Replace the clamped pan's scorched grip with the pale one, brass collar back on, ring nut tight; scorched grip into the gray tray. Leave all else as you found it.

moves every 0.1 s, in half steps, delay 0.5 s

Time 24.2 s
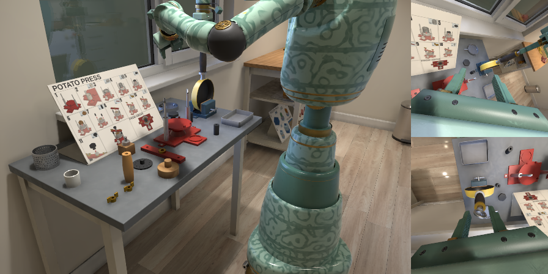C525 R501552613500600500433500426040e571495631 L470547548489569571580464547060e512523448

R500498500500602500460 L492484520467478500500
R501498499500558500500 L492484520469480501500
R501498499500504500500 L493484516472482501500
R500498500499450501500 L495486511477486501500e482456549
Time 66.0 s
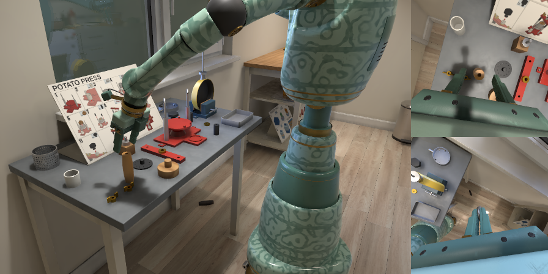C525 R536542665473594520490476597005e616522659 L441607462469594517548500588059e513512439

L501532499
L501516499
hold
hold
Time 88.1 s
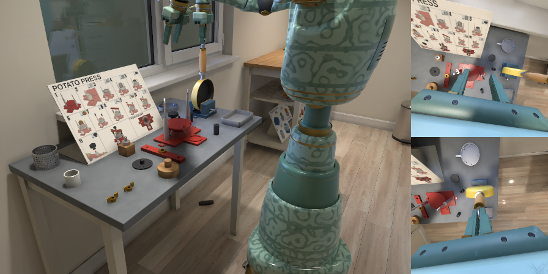C525 R500551613499600501557500582005e571509627 L469542559473594520558500582046e495490477

R501502496497604500500
R500502494497606500500
R500502494497606500500
R498502496499606501500
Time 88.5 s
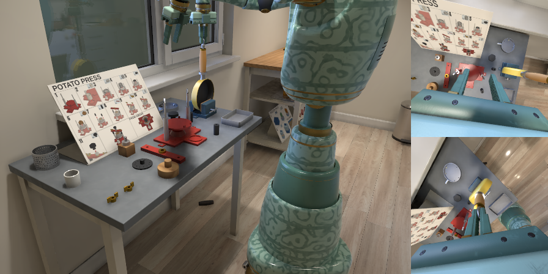C525 R500551613500600501598500518005e571506628 L469542559473594520558500582046e495490477

R497502494499604501500
R496502496497604503500
R496502496497606503500
R496502496499606501500
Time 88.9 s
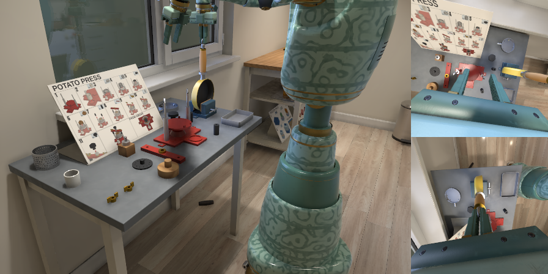C525 R501551613500600501583500444005e571503629 L469542559473594520558500582046e495490477

R497502497499606501500
R496502499500604503500
R496502499500606503500
R496502499500606503500 L500500500
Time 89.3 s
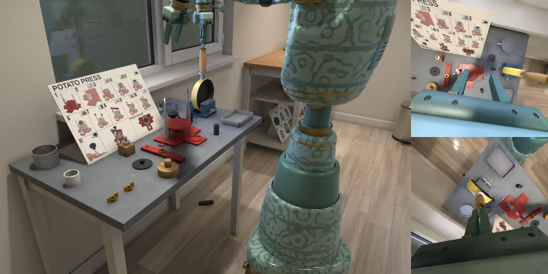C525 R501551613501600501521501402005e571500630 L470542559472594520558500582046e495490477

R496502499499604501500
R497502500500604503500
R497502500501606501500
R497502500500598500500
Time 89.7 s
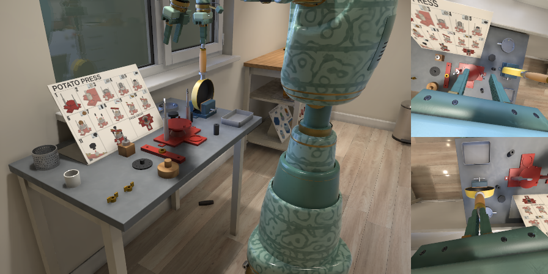C525 R501551612501600500446501416005e571496630 L470542559473594520558500582046e495490477

R499502501500562500500
hold
hold
hold
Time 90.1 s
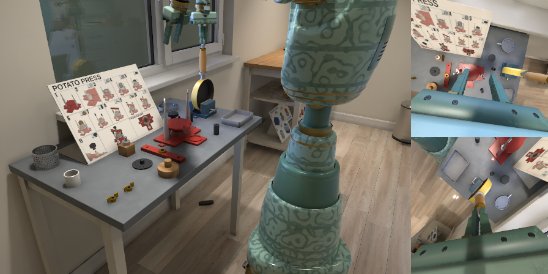C525 R500551612500600500401500487005e571493631 L469542559473594520558500582046e495490477

R500500500
hold
hold
hold
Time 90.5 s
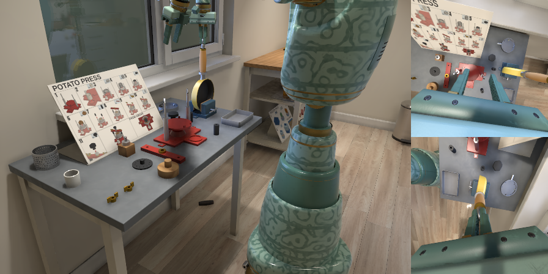C525 R500551612500600500401500514005e571491630 L469542559473594520558500582046e495490477

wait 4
R500500500500494500535
R500500500500484500500
R501500501501448501500
R501500501501412501500
R501498501500396500500
R501498501500392500500
R501498501500390500500
R503500503500390500500
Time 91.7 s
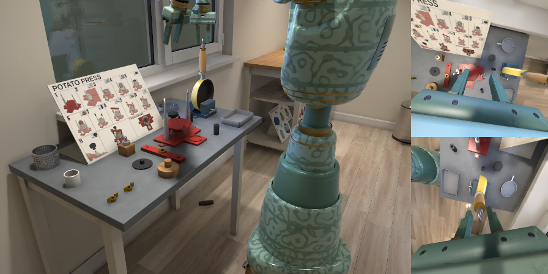C525 R500552612500600500400500504040e571492631 L469542559473594520558500582046e495490477

R501498501501392501500
R501498501501392501500
R503498500500392500500
R503500500500392500500
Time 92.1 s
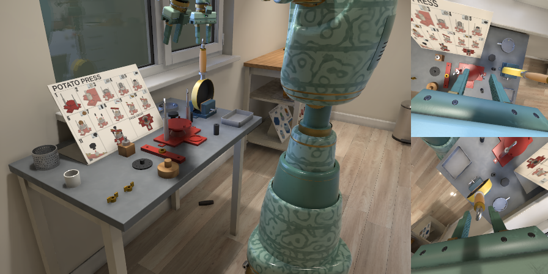C525 R500551613500600500426500433040e571497631 L469542559473594520558500582046e495490477

R500500500501390501500
R500500500501390501500
R501500499501390501500
R503500500503392500500
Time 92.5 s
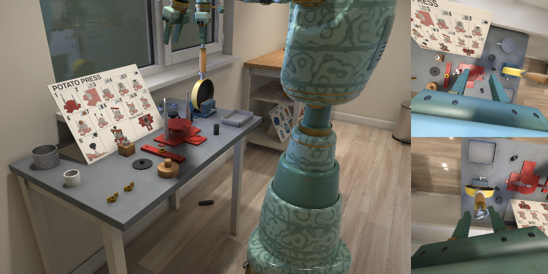C525 R501551613500600500498500400040e571500631 L469542559473594520558500582046e495490477

R500500500501392499500
R500500500500392500500
R501500499500392500500
R503498500501392501500
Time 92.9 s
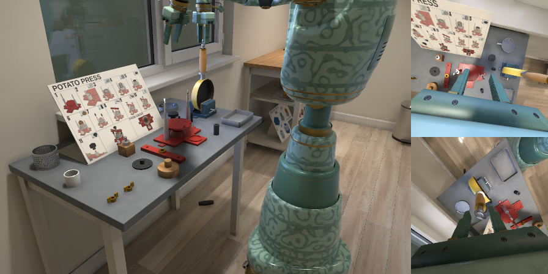C525 R501551613500600500572500430040e571504630 L469542559473594520558500582046e495490477

R500500500501392501500
R500500500501392501500
R501500499500390500500
R501500499500392500500
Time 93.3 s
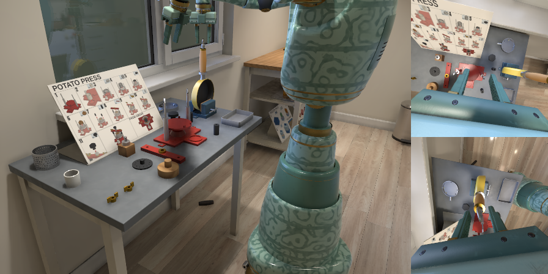C525 R500551613500600500600500504040e571507628 L469542559473594520558500582046e495490477

R501498501500392500500
R501498501501392501500
R500500500501392501500
R501500499500390500500
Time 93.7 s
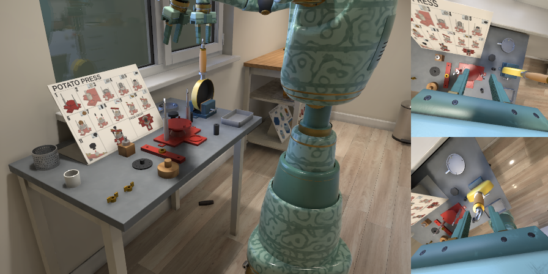C525 R501551613500600500566500575040e571510627 L469542559473594520558500582046e495490477

R501500499500392500500
R501500499500400500460
R500498500500442500500
R501498501500494500500
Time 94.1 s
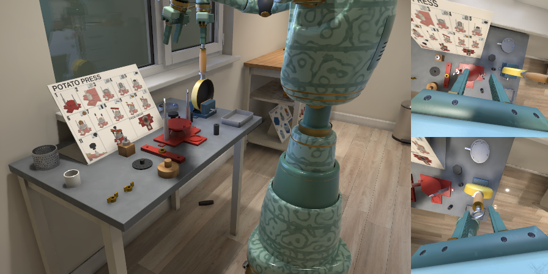C525 R501551613500600500480500598040e571512625 L469542559473594520558500582046e495490477

R501498501500550500500
R500498503500590500500
R500498503500608500500
R500498503500610500500
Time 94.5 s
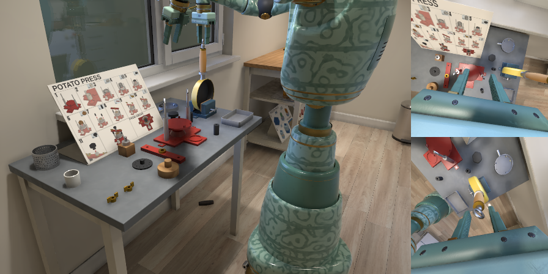C525 R501551613500600500425500567026e570514623 L469542559473594520558500582046e495490477

R499498504500612500500
R499498504500612500500
R499498504500612500500
R500498506500612500500
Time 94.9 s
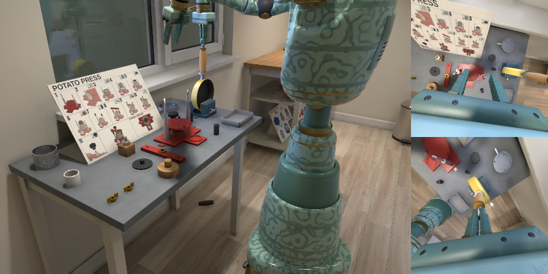C525 R501551613500600500468500595005e570513625 L470542559473594520558500582046e495490477

R500498506500612500500
R500498506500612500500
R500498508500612500500
R502498507499612499500
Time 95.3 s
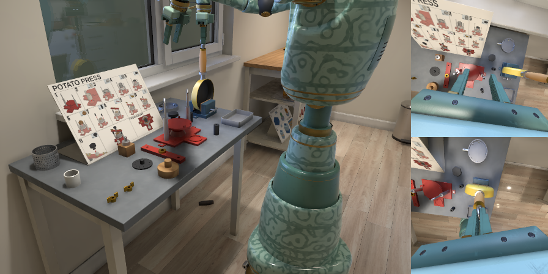C525 R501551612500600500538500593005e571510627 L470542559473594520558500582046e495490477

R502498507499612499500
R502498507499612499500
R502498507500612500500
R504498507500612500500
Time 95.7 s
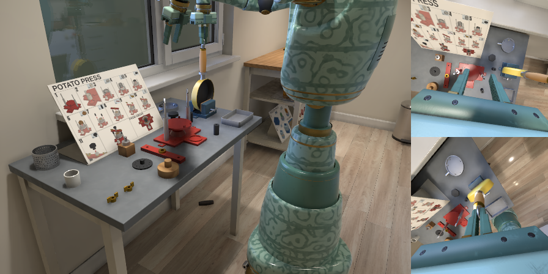C525 R500551612500600500597500526005e571507628 L469542559473594520558500582046e495490477

R504498507500612500500
R504498507499610501500
R506498505500610500500
R506498505500612500500
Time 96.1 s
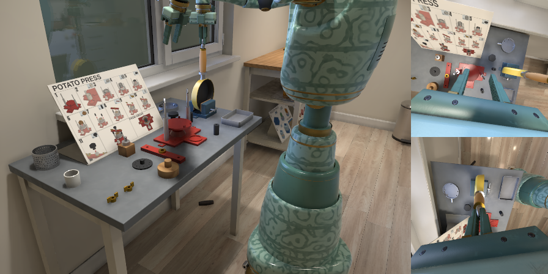C525 R500552612500600500590500457005e571504629 L469542559473594520558499582046e495490477

R504498504500612500500
R506498503500612500500
R506498503500610500500
R506498503500610500500
